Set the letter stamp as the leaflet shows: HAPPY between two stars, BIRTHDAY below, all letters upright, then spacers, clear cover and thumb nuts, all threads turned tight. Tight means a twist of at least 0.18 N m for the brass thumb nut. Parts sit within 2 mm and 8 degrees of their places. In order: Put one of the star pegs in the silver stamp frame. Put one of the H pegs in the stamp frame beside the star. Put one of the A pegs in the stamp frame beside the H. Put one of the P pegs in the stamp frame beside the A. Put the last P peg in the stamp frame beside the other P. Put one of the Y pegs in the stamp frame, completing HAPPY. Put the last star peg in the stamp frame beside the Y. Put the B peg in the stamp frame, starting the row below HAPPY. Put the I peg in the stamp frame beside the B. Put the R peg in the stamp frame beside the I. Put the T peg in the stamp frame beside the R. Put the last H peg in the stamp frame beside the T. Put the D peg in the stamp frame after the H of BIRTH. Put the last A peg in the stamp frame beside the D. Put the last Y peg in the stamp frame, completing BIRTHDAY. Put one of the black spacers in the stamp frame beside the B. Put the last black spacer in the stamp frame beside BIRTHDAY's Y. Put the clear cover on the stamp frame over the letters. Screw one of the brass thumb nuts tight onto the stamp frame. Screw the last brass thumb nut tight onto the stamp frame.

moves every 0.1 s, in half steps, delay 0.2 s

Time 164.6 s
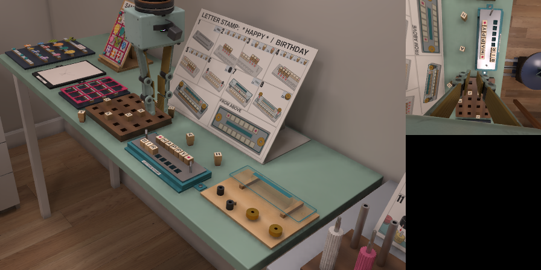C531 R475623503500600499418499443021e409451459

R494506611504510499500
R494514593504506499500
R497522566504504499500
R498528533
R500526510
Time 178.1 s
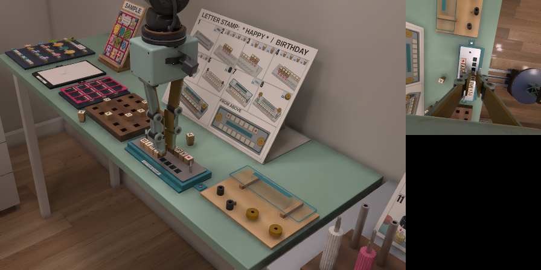C531 R483627463500600500425500434016e419447436

R500526500
R500518500502500498500
R500512500
R500504500
R500502500
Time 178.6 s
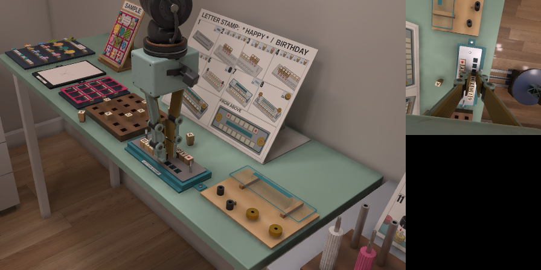C531 R484634463500600500425500434016e422452437

hold
hold
R500502500500500500510
R500502500500500500505
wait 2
R500492500
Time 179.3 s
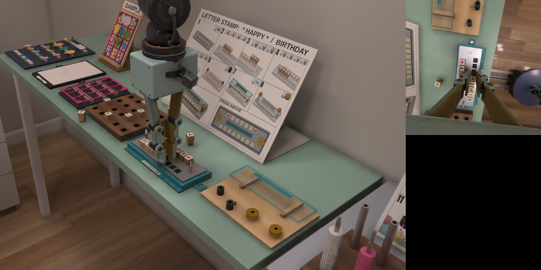C531 R484634463500600500425500434020e422452437

R500480500
R500464508500496500500
R499446525500490500500
R501448547502470500500
R501470565504444499500
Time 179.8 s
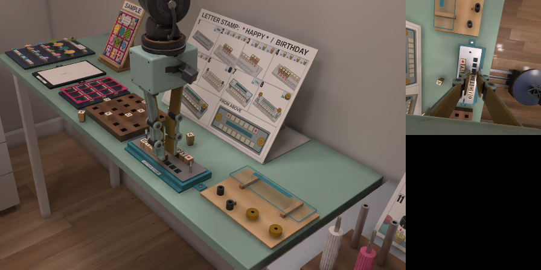C531 R483630463500600501425501433021e420449436

R502494573506428499500
R500500569507424496500
R500500563507426496500
R500500561509426494500
R500502563509426492500
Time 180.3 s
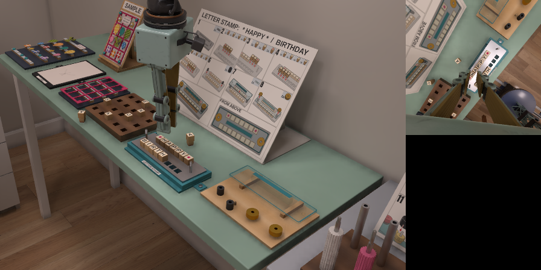C531 R483623480501600504468504405021e415447443

R498502562509426492500
R498502564509426492500
R502500561508426490500
R502498561508426488500
R500500561508428488500
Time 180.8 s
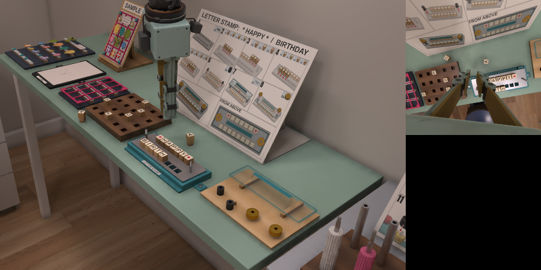C531 R483623495501599510533509406021e414450450

R500500563508428488500
R501500567509426486500
R500502569509428484500
R500508569506446489500
R500516561505466493500
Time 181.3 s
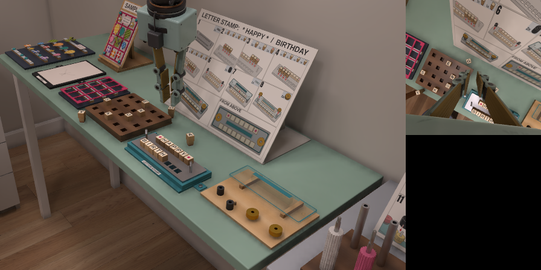C531 R483623515502598518590506458021e413453457

R502524538505484495500
R499526515504496497500
R500518502
R500512500
hold
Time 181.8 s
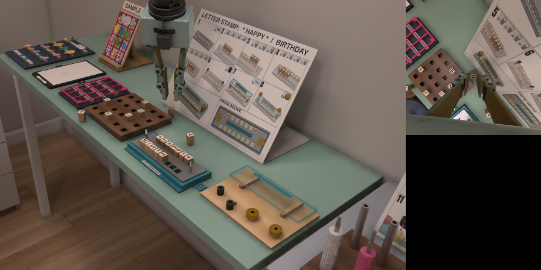C531 R482627528502598520599500487021e413459464

hold
hold
R502510500
R502520500
R500526500
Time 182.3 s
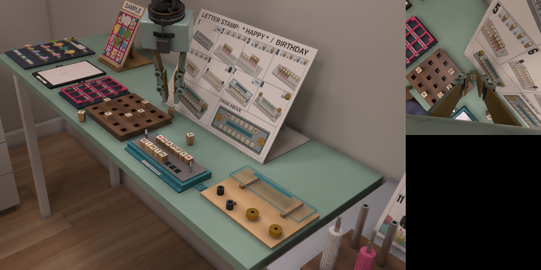C531 R482629528503598521599500486021e414460464

R500526500
R502520500
R502512500
hold
hold
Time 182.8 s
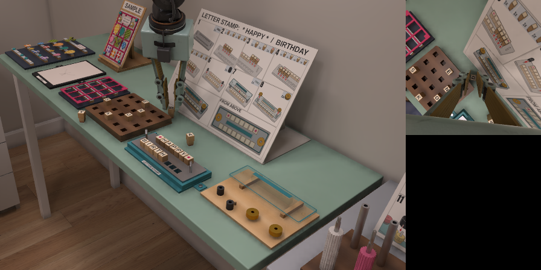C531 R483635528503598521599500486021e416464465

hold
R498500500500500500492
hold
R500500500
hold
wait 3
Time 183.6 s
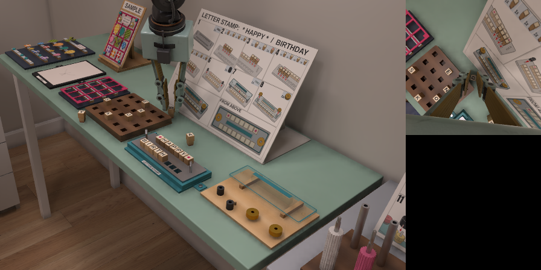C531 R483635528503598521599500486021e416464465

R500500500500500500495
R500498500
R500488500
R500472498500502500500
R500448492500506500500
R500432482498516502500
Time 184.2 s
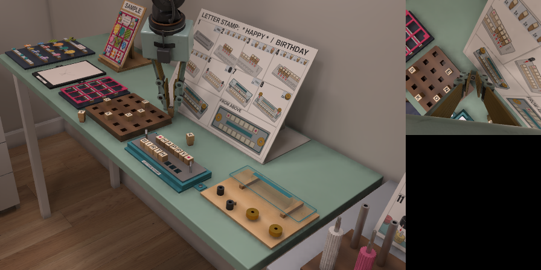C531 R483635528503598522599500486016e416464465

R499444455493536507500
R504468436492556510500
R503488432492564510500
R501496434489566508500
R502500438489566506500
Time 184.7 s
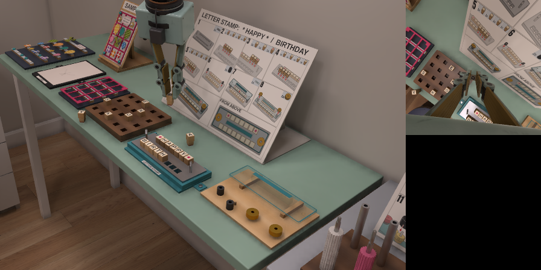C531 R483621519505598518592503460016e411452458

R502502438489566506500
R502500440491566504500
R500502441490566502500
R500502439490566500500
R502502440491564498500
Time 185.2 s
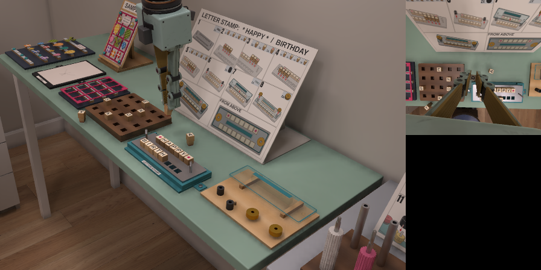C531 R484620503507599509555504417016e411448453

R502502440491564498500
R501500443493564497500
R501500443493562495500
R501502443493562493500
R502502440492564491500
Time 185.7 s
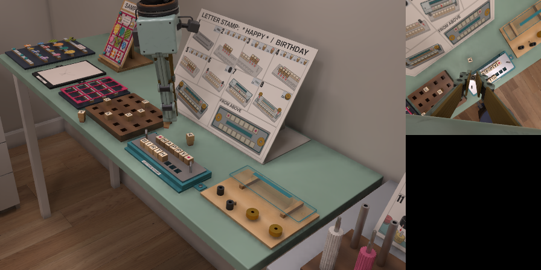C531 R485620485511599498490499400016e410446449

R504502436494564491500
R501504434494560491500
R501510434496548491500
R501518443495534493500
R501524465497516496500
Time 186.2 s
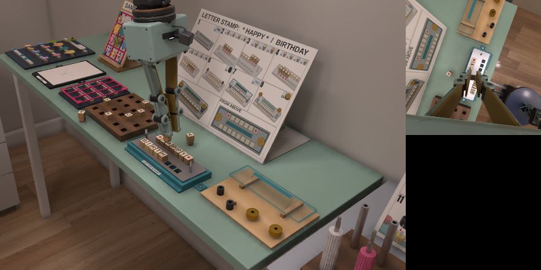C531 R485621470513598489440499420016e411444445

R502526487498504498500
R500520498
R500510500
R500502500
hold
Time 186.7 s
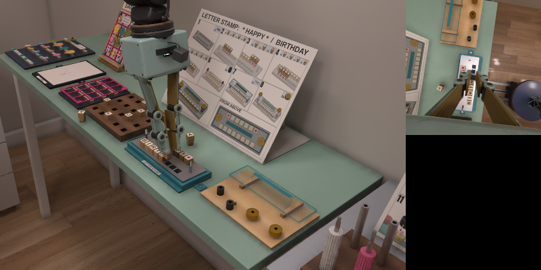C531 R486626460514598484425500434016e414446443

hold
R500512500
R500524500
R500530500
R500526500
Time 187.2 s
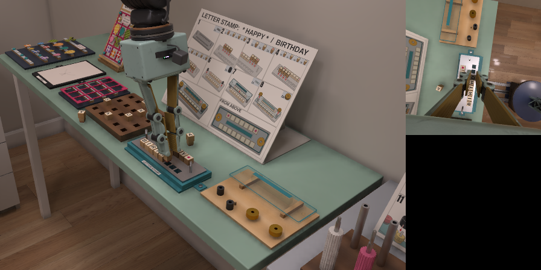C531 R486628460514598484425500434016e415447444

R500520500
R500512498
R500504500
R500504500
hold
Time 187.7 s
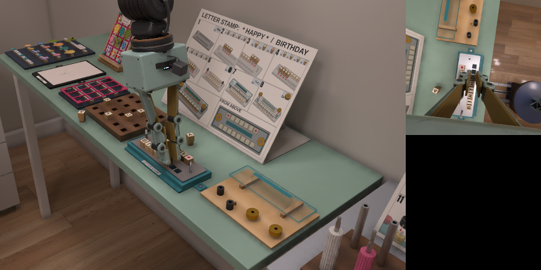C531 R486633460515598484425500434016e418451445

hold
R500504500500502500510
R500504500500502502508
hold
hold
